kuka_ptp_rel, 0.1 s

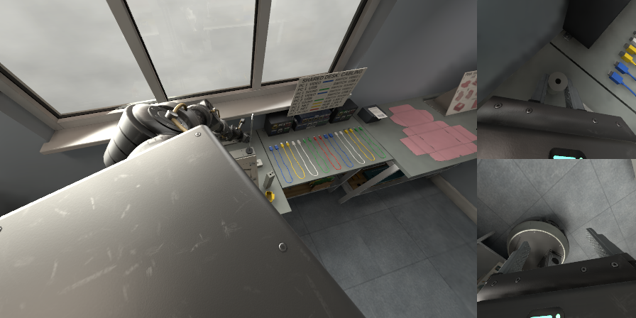R joints 14 48 -118 80 7 -31 150, 59 -401 654, 0 0 -100, -71 -71 1, 110. L joints 42 47 -113 40 17 -3 -65, 557 609 794, 70 12 -71, 17 -98 0, 31. Torso joints 926. Base. Head 55 57. Camera 91 58 1609, 32 45 -83, 82 -58 0

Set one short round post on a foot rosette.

L: PTP_REL {A1 0.20, A2 0.55, A3 -0.12, A4 1.14, A5 0.06, A6 -0.52, A7 -0.24}
L: GRIP(0.0)
